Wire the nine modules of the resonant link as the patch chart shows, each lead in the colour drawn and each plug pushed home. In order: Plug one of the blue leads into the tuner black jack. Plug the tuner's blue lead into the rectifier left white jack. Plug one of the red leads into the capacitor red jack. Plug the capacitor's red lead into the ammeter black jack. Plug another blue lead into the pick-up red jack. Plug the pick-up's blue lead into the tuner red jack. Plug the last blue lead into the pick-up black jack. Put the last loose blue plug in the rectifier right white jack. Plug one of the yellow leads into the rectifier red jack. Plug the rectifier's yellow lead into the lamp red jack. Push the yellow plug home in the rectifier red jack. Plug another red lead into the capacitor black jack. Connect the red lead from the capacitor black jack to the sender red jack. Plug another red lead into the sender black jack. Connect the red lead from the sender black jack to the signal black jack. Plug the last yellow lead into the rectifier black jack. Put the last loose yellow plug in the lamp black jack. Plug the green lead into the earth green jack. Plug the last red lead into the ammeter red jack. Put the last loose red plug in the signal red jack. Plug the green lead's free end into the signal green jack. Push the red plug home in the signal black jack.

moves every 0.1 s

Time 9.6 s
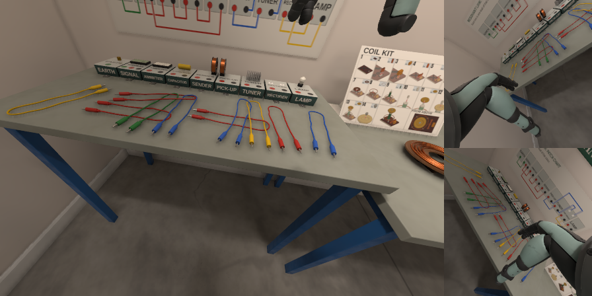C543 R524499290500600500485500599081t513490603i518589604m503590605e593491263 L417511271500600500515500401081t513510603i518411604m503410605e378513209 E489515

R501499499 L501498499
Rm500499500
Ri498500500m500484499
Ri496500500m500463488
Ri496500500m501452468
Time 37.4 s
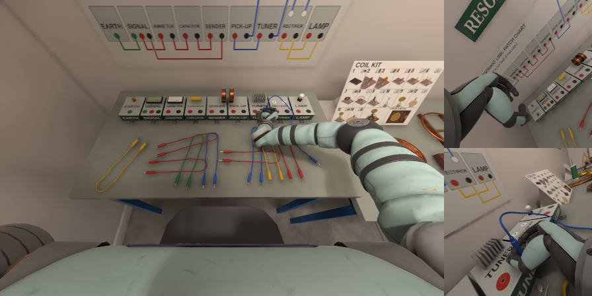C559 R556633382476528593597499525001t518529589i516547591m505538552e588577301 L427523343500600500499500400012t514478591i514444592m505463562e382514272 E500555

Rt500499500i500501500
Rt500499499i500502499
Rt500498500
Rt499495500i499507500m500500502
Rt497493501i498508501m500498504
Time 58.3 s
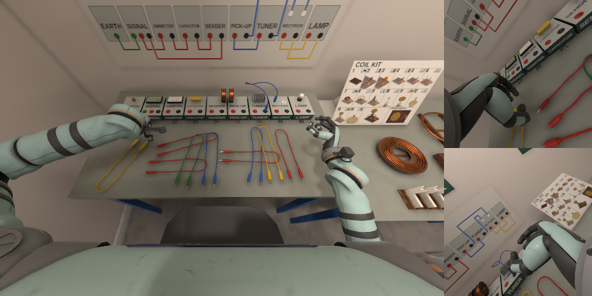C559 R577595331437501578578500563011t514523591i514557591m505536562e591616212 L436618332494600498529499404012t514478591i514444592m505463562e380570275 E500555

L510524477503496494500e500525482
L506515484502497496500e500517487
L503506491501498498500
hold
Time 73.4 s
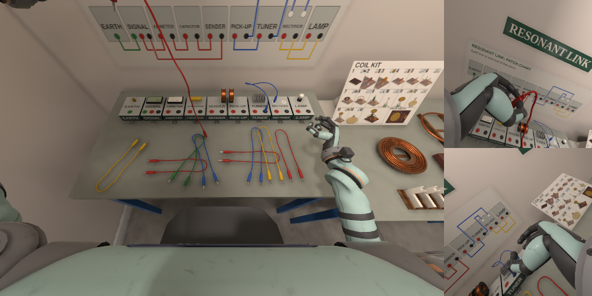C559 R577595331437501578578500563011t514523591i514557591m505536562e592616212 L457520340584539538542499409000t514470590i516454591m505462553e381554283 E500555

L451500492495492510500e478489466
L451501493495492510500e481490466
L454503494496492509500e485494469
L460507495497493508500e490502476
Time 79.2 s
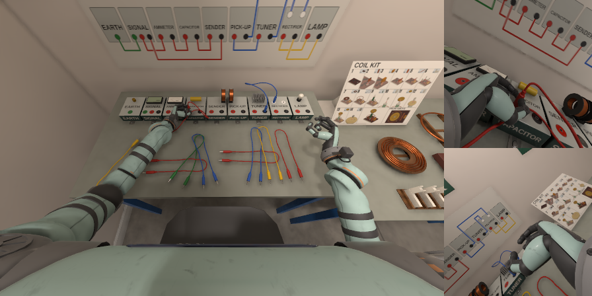C559 R577596332437500578578500563011t514523591i514557591m505536562e591616213 L465632382584527547549501413000t519470589i515453592m505462553e417611273 E500555

L500503499
L500499499t499484492i504516489
L500498499t499494498i501507497
Lt501500500i500501500
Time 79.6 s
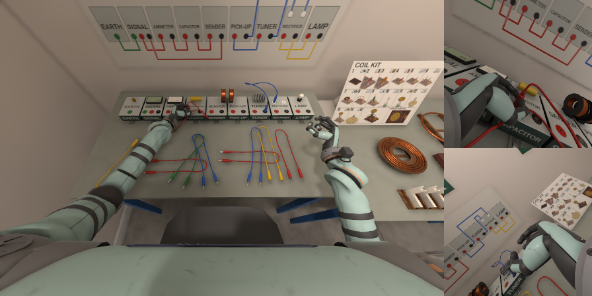C559 R577596331437501578578500563011t514523591i514557591m505536562e591616212 L465631382584528547549501413000t518470589i515453592m505462553e417611272 E500555

Lt501501500i500499500
Lt501502499i500499499
Lt500502500i500498499
Lt499505501i499494499m500500501
Lt497508501i499491499m500501505
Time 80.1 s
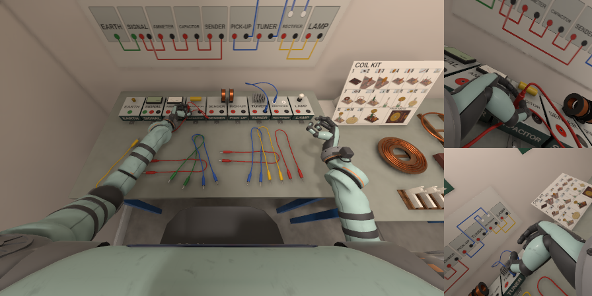C559 R577596331437501578578500563011t514523591i514557591m505536562e591616212 L465632381584528547549501413007t519475590i515448592m505463554e417611271 E500555

Lt496506501i499493500m500501506
Lt497502500i500497500m500501506
Lt498499500m500500505
L497497497t499498500i500501500
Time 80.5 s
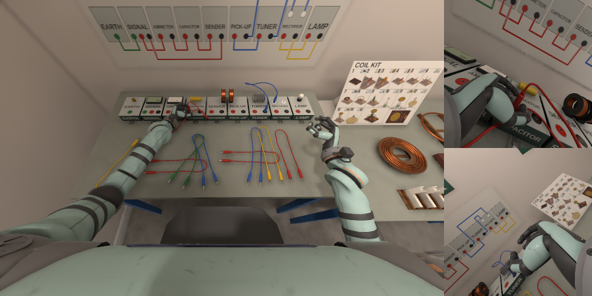C559 R577596331437501578578500563011t514523591i514557591m505536562e591616212 L465631381584528547549501413013t515478590i514443592m505464561e417611271 E500555

L493495495
L487492491
L482489487
L482483482
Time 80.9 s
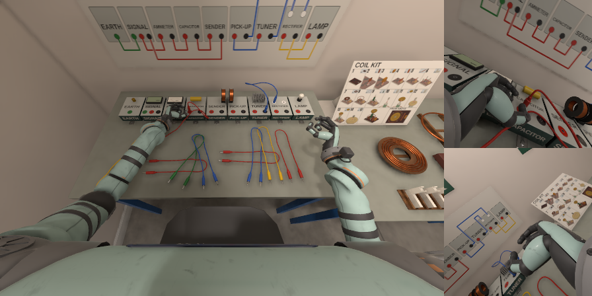C559 R577596331437501578578500563011t514523591i514557591m505536562e591616212 L459628377584528547549501413011t515477590i514444592m505464562e413612267 E500555

L484478478
L487473475
L489470474500500500500
L491473476498500502500
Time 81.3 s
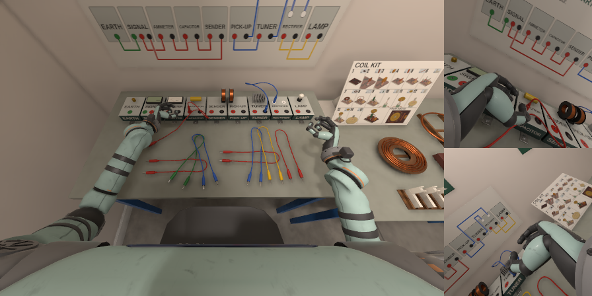C559 R577596331437501578578500563011t514523591i514557591m505536562e591616212 L453617367583529547549500413011t515477590i514444592m505464562e407613257 E500555

L492478480497500504500
L492486485495499508500
L493494490492499512500
L493497493490498514500
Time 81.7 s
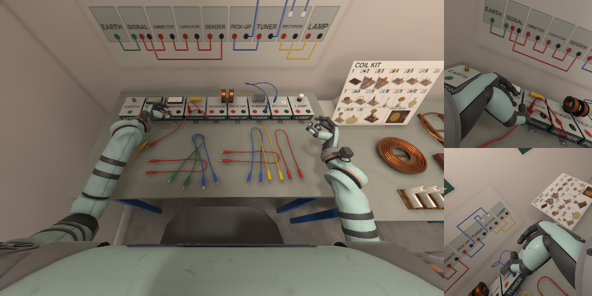C559 R577596331437501578578500563011t514523591i514557591m505536562e591616213 L450613361577545545551499414011t515477590i514444592m505464562e405613253 E500555

L493498493490498514500e491492508
L493499493490498514500
L493499493490498515500
L493498494490498515500
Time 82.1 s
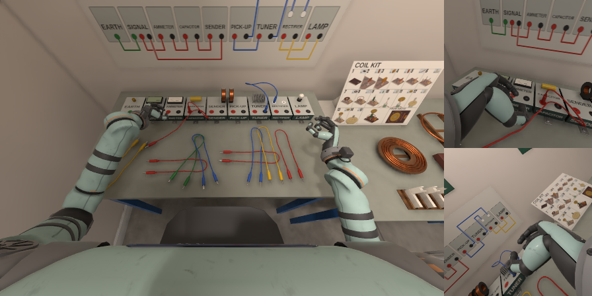C559 R577596331437501578578500563011t514523591i514557591m505536562e591616212 L446614358563567539554498416011t515477590i514444592m505464562e401610257 E500555

L493498494489498514500
L493499493489498514500
L492499493490498515500
L493499493490499515500
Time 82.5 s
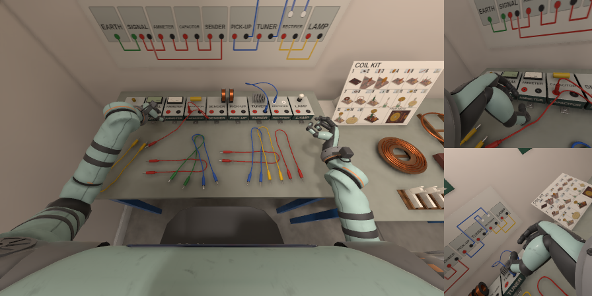C559 R577596331437501578578500563011t514523591i514557591m505536562e591616212 L442614355545584529558498418011t515477590i514444592m505464562e400606263 E500555

L493499494489499515500
L493499494489498515500
L493499494489497515500
L493499494489498515500
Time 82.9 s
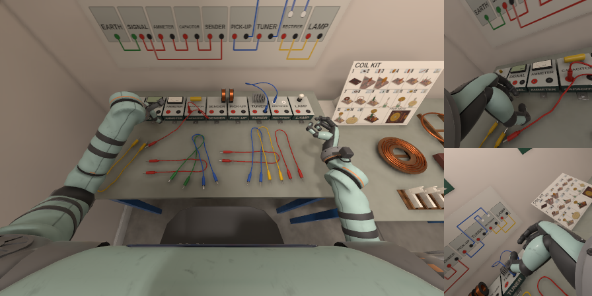C559 R577596331437501578578500563011t514523591i514557591m505536562e591616212 L438615352524596516561498421011t515477590i514444592m505464562e402604270 E500555

L493499494490498514500e506495516
L494500494490498514500
L494500494491498513500
L495499495494499509500
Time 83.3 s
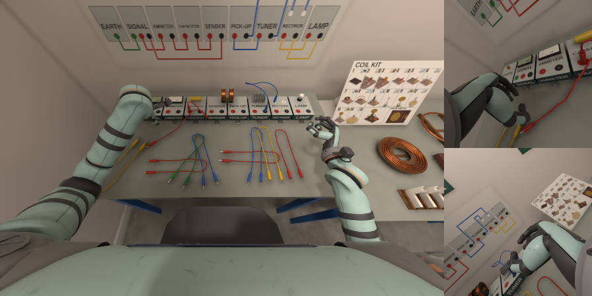C559 R577595331437501578578500563011t514523591i514557591m505536562e591616212 L434615350504600503563500422011t515477590i514444592m505464562e405602276 E500555

L497499497496499506500
hold
L500498499499500501500
hold
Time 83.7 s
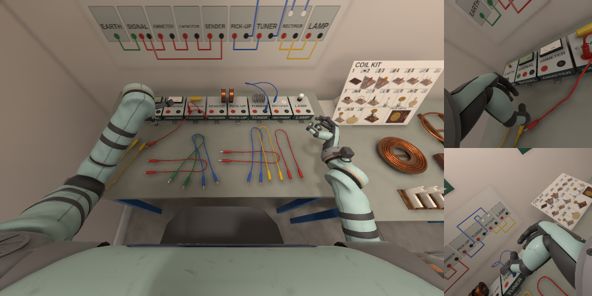C559 R577595331437501578578500563011t514523591i514557591m505536562e591616212 L434615349500600500563500423011t515477590i514444592m505464562e407603277 E500555

hold
L497502496
L494506493500501500500
L490512490500502500500
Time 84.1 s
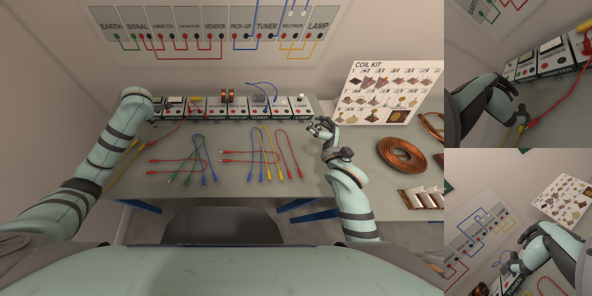C559 R577595331437501578578500563011t514523591i514557591m505536562e591616212 L432618347500600500563500422011t515477590i514444592m505464562e405603275 E500555

L486517486500503500500
L483519484500503500500
L484518485500503500500
L488514489500502500500
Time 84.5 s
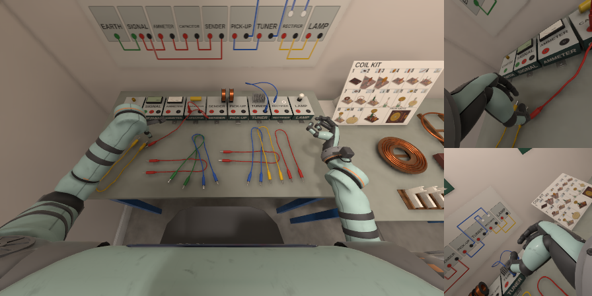C559 R577595331437501578578500563011t514523591i514557591m505536562e591616212 L425626342500600500559500419011t515477590i514444592m505464562e397602266 E500555

L493508493500501500500
L497503496500501500500
hold
hold
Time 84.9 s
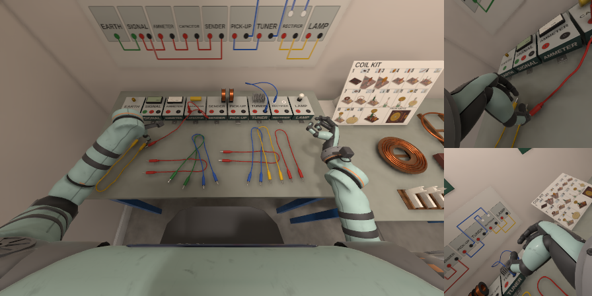C559 R577595331437501578578500563011t514523591i514557591m505536562e591616212 L424628341500600500558500419011t515477590i514444592m505464562e394602263 E500555

L500504499
L500510499
L500517499e497499496
L499523499
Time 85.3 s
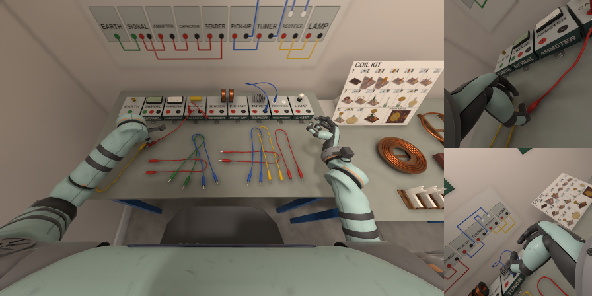C559 R577595331437501578578500563011t514523591i514557591m505536562e591616212 L424633341499600500558500419011t515477590i514444592m505464562e394602262 E500555

L499523499
L500521499
L501516499
L500512499
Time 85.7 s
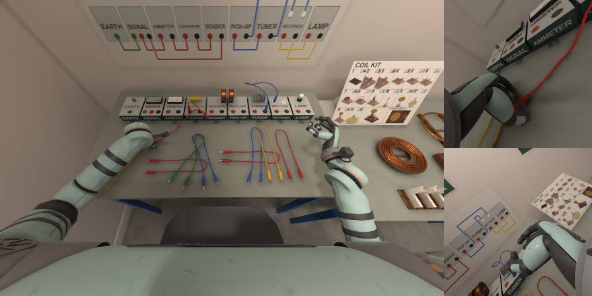C559 R577595331437501578578500563011t514523591i514557591m505536562e591616212 L424643341500600500558500419011t515477590i514444592m505464562e395604260 E500555

L500508499
L500504499
L500501499
hold
L500499499
Lt500496500i501505500
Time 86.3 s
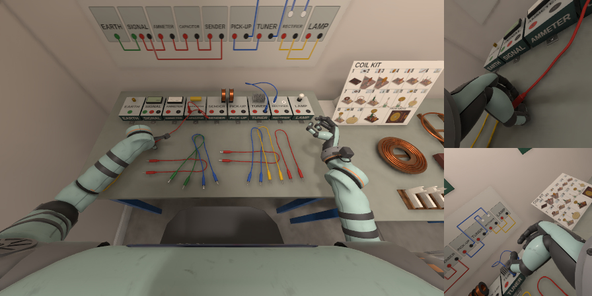C559 R577595331437501578578500563011t514523591i514557591m505536562e591616212 L424646341500600500558500419011t515477590i514444592m505464562e395604260 E500555

hold
Li501505500
Lt500498500i500505500
Lt500498500i500505500
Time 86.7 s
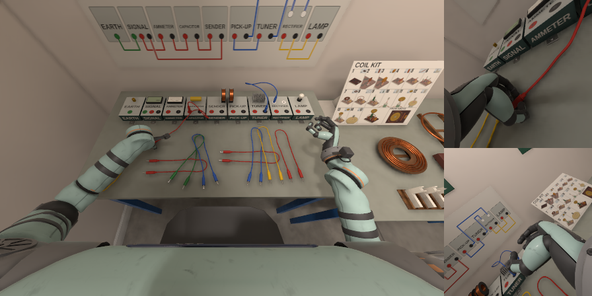C559 R577596331437501578578500563011t514523591i514557591m505536562e591616212 L424646341500600500558500419005t515473590i515449591m505464562e395604260 E500555

Lt500498500i500505500
Lt500501500i500500501
Lt500494496i501507496m500500499
Lt502485491i503513490m500500497
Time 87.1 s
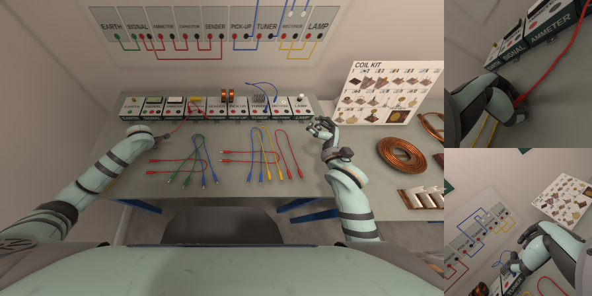C559 R577595331437501578578500563011t514523591i514557591m505536562e591616212 L424646341500600500558500419003t515473590i515452592m505464562e395604260 E500555

Lt503480487i505518486
Lt503481489i504517488m500500497
Lt503481489i504518488m500500497
Lt503481490
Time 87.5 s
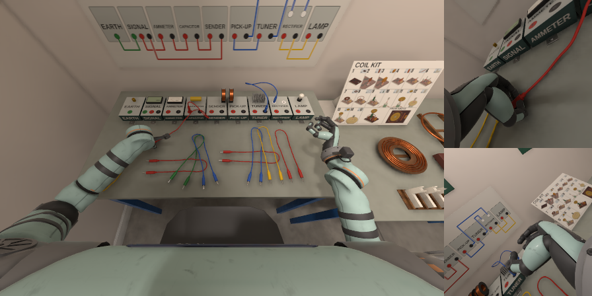C559 R577595331437501578578500563011t514523591i514557591m505536562e591616212 L424646341500600500558500419000t515470589i516454590m505463558e395604260 E500555

Lm500500497
Lt503481489i504518487
L500496499
L500490499i504518486m500500498
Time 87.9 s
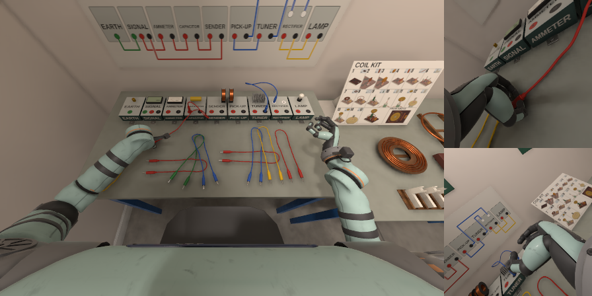C559 R577595331437501578578500563011t514523591i514557591m505536562e591616212 L424645340500600500558500419000t515470589i516454591m505463555e395604260 E500555

L500482500
L501474500501500499500
L501466500503500497500e495494503
L502461500505499494500m500499499e492492502
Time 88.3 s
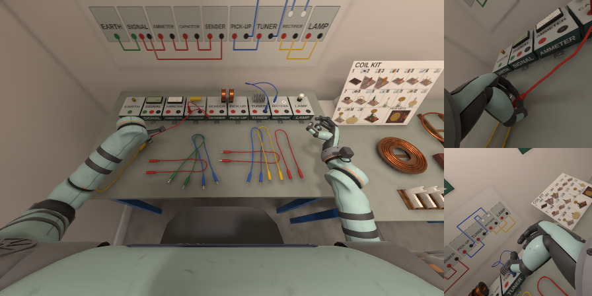C559 R577595331437501578578500563011t514523591i514557591m505536562e591616212 L424633341503600503558501419000t515470589i516454591m505463554e394602260 E500555

L503459501507499491500
L504458502510499488500
L505458503512498486500
L506459504512498486500
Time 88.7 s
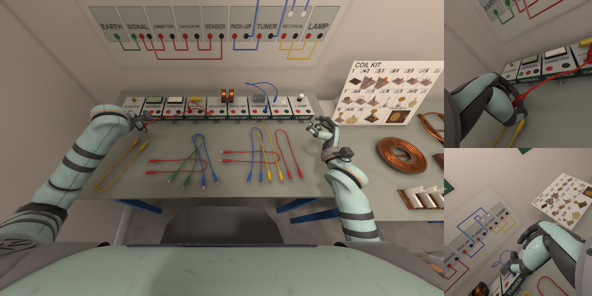C559 R577595331437501578578500563011t514523591i514557591m505536562e591616212 L427614343521596518561502420000t515470589i516454591m505462553e391600260 E500555

L507464507512499486500
L510470512513499486500
L513475516513498486500
L515479519513498485500
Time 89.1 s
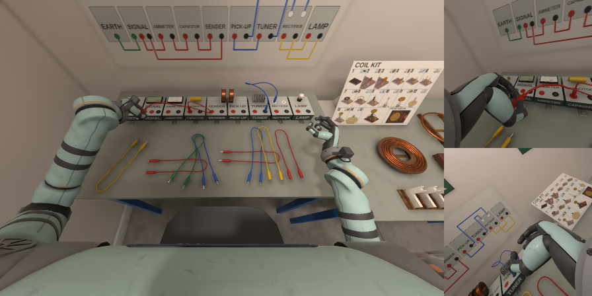C559 R577596331437501578578500563011t514523591i514557591m505536562e591616212 L432602350540584536563503422000t515470589i516454591m505462553e392601260 E500555

L515484521513499485500
L515489522513499486500
L516497523513498486500
L517504524513498486500
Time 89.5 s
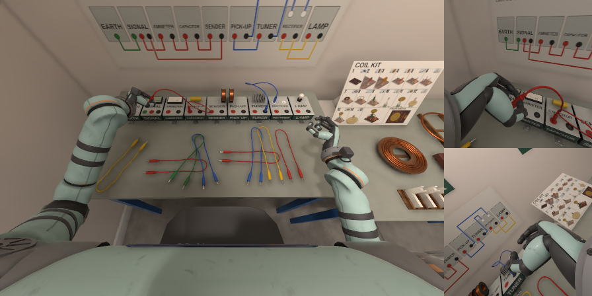C559 R577595331437501578578500563011t514523591i514557591m505536562e591616212 L440598361556565551565503424000t515470589i516454591m505462553e399606262 E500555

L518509524513498486500
L517512521513498486500
L516515513513498485500
L514519503513498485500
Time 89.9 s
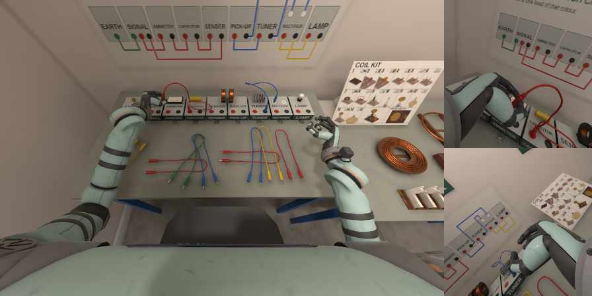C559 R577596331437501578578500563011t514523591i514557591m505536562e591616212 L447604369567541562568502426000t515470589i516454591m505462553e410613260 E500555

L512522495513498486500
L510524491512498487500
L508527493510499489500
L505529500508499491500
